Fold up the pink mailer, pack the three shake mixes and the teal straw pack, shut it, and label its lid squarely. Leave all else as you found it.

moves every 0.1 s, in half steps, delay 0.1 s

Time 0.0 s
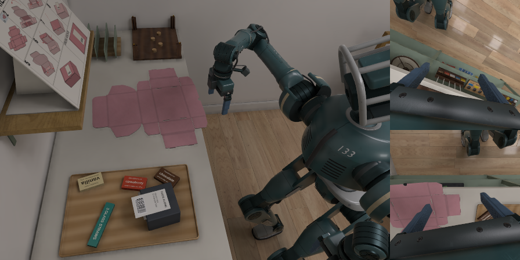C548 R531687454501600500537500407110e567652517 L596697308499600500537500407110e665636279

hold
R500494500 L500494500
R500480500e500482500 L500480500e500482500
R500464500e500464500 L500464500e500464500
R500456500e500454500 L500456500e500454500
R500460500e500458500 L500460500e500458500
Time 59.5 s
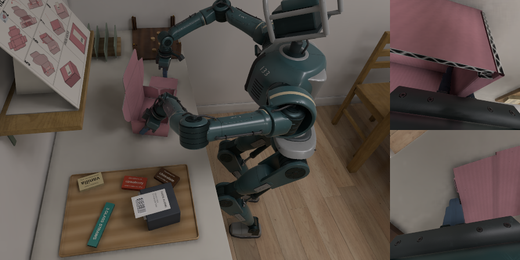C548 R475739554499600495489495401000e541658583 L455734456448585504493500400016e507657390

R497472482460500505500
R496464479460500505500
R495456476464498502500
R495448472468498503514
R494438462e507482504
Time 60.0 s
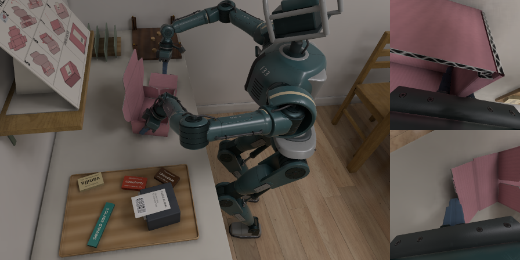C548 R474730550496592461490461408000e548661589 L455734456448585504493501400016e507657390

R495432453493500500533e499468497
R492438438 Le498508508
R491454431498500499540
R491474423496500500532
R490498425493500500537
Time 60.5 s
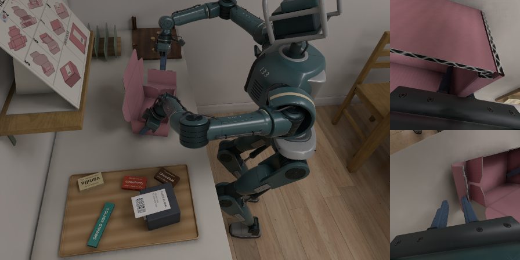C548 R473715536495590456491455411039e545656586 L455734456448585504493501400016e507657390

R490518432488500500500
R492528442488500500530
R494536455488500500500e485520489
R494538467490500501500e489518491 Le498512503
R495526481493500500500
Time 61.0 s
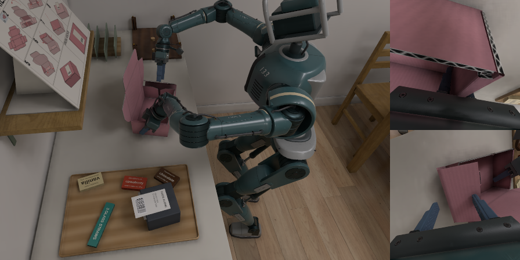C548 R472719521495585448491448415079e541659583 L455734456448585504493501400016e507656390

R497514494
hold
hold
hold
R499506490503498499483
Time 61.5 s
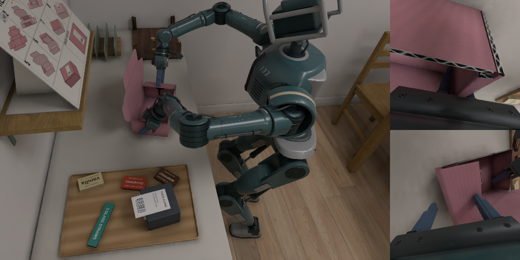C548 R471722519494584445491445417082e540661583 L455734456448585504493501400016e507656390

R500506479507498500473
R500504468515498497500
R498500467524498498479
R497500466530500496500
R495502469532500496494
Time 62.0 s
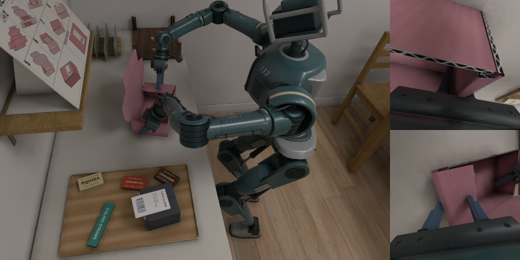C548 R471722512496591459491459409051e534656576 L455734456448585504493501400016e507656390

R496510479536500498500e464466447
R497518494539500497495e468468447
R494526503538502501500e471474449
R487532506536502505497e475482451
R480530507531502515500e482484462
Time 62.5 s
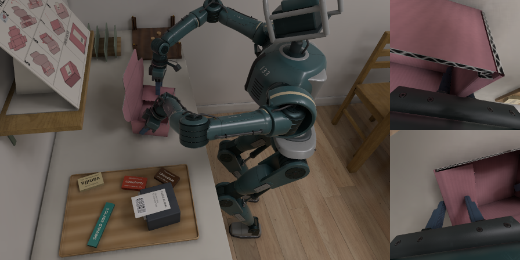C548 R471725510496599488491488401041e527650565 L455734456448585504493501400016e507656390

R475526507526502524500
R473522507519500531500
R470518508514498536497
R472516509513498537500
R473514510512498539497
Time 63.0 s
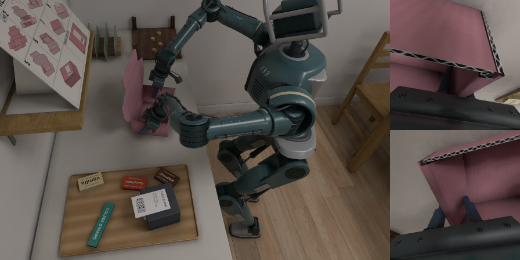C548 R464731512468594508491505401039e525645559 L455734456448585504493501400016e507656390

R476514509510498538500e500510504
R478512510511498534478e501530514
R485508514508500523500e503528515
R492506518504500509500
R496508516504502500490
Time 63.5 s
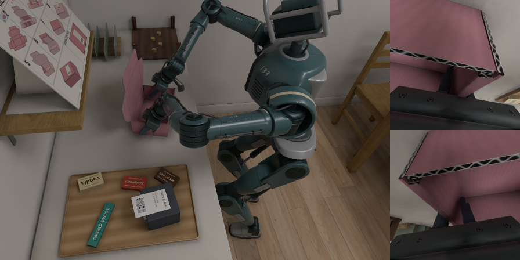C548 R461732514446584511492507401018e526649563 L455734456448585504493501400016e507657390

R496510511505502499491
R496510511505502499491
R497510505505502499494
R497510505508504498494
R497510505508502498495
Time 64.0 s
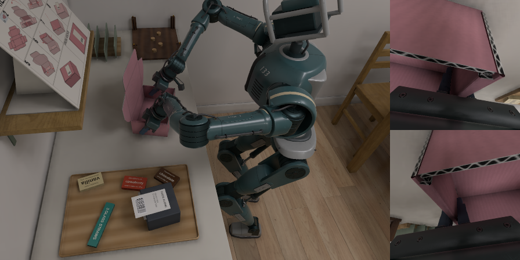C548 R461732515446583510492506401010e527649564 L455734456448585504493500400016e507657390

R496508507504502498495
R496508507496504500500
R496506507491504500500
R496504507486502501500
hold
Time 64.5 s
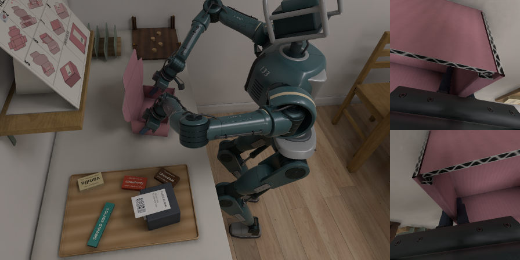C548 R461732514445584505491501400009e528650566 L455734456448585504493501400016e507657390

R496502507497500498500
R497502505501500498500
R497502505501500498500
hold
hold
R496512507499500497505
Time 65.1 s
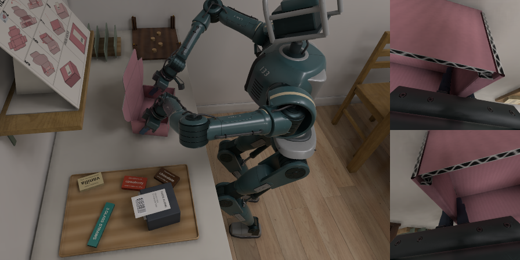C548 R461732515445584505490500400009e528650567 L455734456448585504493500400016e506656391

R497522505
R497532505
R496542507
R497552505499500497505e494520494
R497556505499500497510
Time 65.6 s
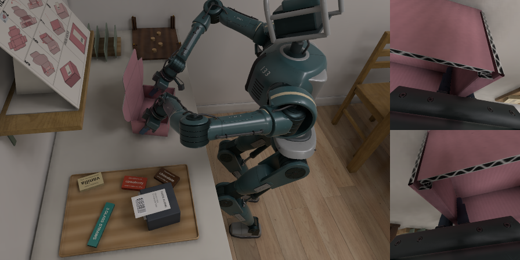C548 R460734515445583505491500400010e528652566 L455734456447585504493500400016e506657391

R499548506499500497507
hold
R496536507506500501500
R495534509511500501500
hold
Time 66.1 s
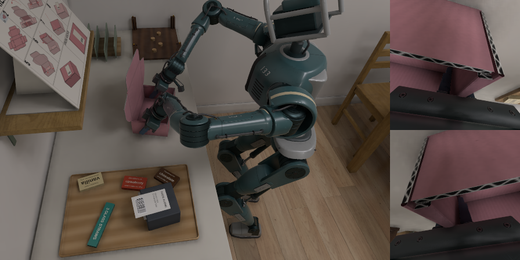C548 R461736515447585507491502400017e527652565 L455734456447585504493500400016e506657391

hold
hold
R493506505497500505507 L492496502500502504508
R494476506494500506513 L490468506500504504514
R507442504496500507500e519466523 L505436503
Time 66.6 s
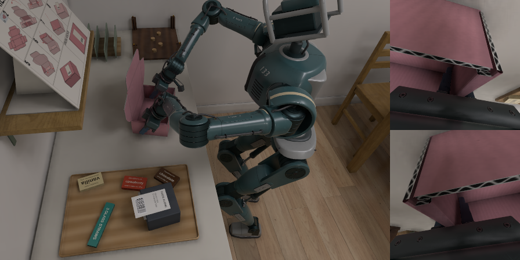C548 R461735516448585506491501400029e528651567 L454731456447585505492500400025e507655390

R530416501e526450527 L532418496500502504500
R557416498499500502500e534448533 L558418487
R570426503495504497500e541454537 L567432476498502499538
R554432515479514484500 L552452445497504494500
R528438528465524469500 L527472412495508488500
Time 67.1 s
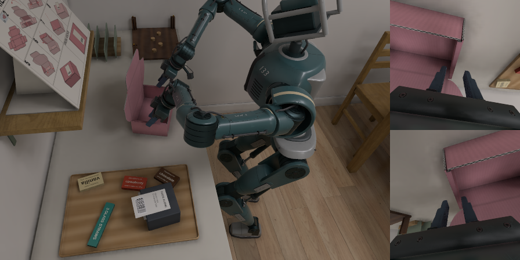C548 R473714517450586502486495401030e537640576 L467713451447585505489499401048e513644379

R506442533456530461500 L509488392495512485500
R499446534452532459500 L505496390494514483500e561498417
R496448535450532458500 L511498389491518479500
R495450536452532459500 L521500387489520475500
R494452535452532459500 L536508392487526467500
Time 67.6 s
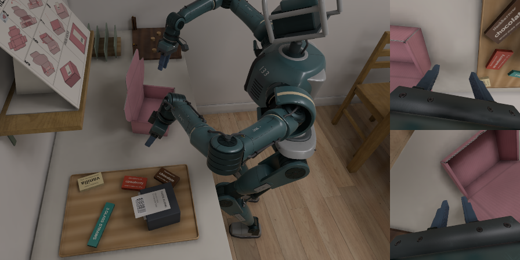C548 R474700526480594474452467418030e546642585 L471711422463593507474497403068e529645357

R495450534452532459500 L551512395484532459500
R495452534452532459500 L562514400481538452500
R492454530454532460500 L566514409482538455500
R485456522452532459500 L544510442487526470500
R476460509452532459500 L517504478
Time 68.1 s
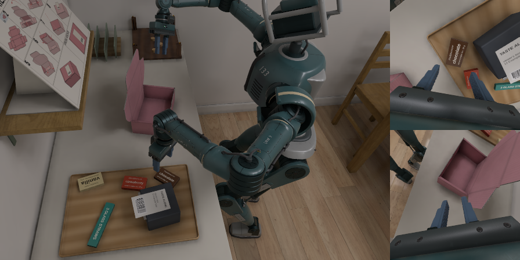C548 R471687534500579438419463454030e545648585 L485714400499600501446500416068e539648349

R465464496454532460500 L502502497498502496500
R457468487453532462500e465546473
R450470474453532462500e457560466
R444476468453534462500e460564461 Le499498502
R440476464451534461500e465560460
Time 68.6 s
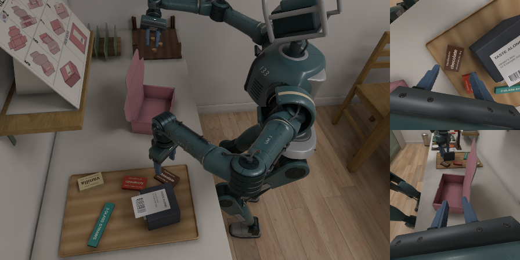C548 R460678530499545411401485493030e535659577 L485714399500600500446500416068e538648349

R444478466455532463500e472558464
R464486479472520477500
hold
R498498499497502501500
R502500501
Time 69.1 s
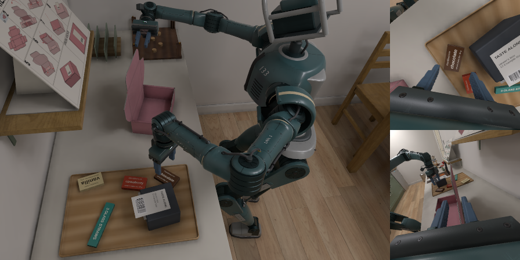C548 R452675525492526404400503509030e531667572 L485714399500600500446500416068e538647349

hold
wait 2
R501500498
R502498497
hold
hold
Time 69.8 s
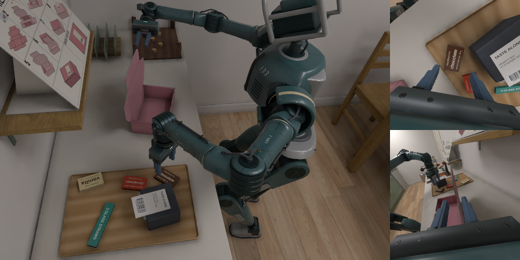C548 R452675525491525404400502510030e532667573 L485714399500600500446500416068e538647349

hold
L503532502500498500500
L510562503500496500500
L511574501500496500500
L506566501
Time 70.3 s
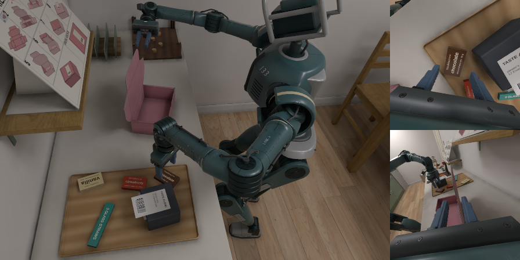C548 R452675525491525404400502510030e532667573 L486722400500600500447500415068e538649349

L505562503e486512508
L503554502500500500497
L500534500
L500514500500500500497
L500504500
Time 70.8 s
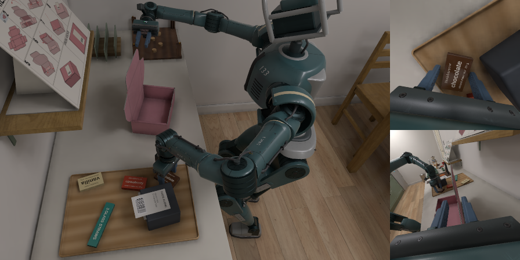C548 R452675525491525404400502510030e532667573 L487735400500600500448500415062e535653350

L500504500500500500497
hold
L500500500502500501497
hold
L500500500500500500497
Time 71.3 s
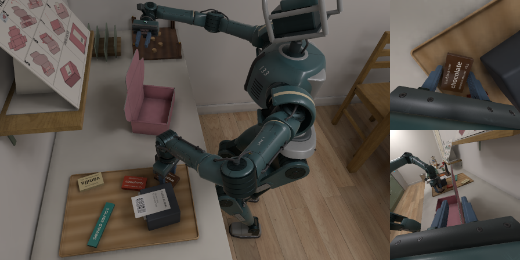C548 R452675525491525404400502510030e532667573 L487735400500600500448500415056e535653350

hold
L500500500500500500497
L500500500
hold
L500492500500500500497
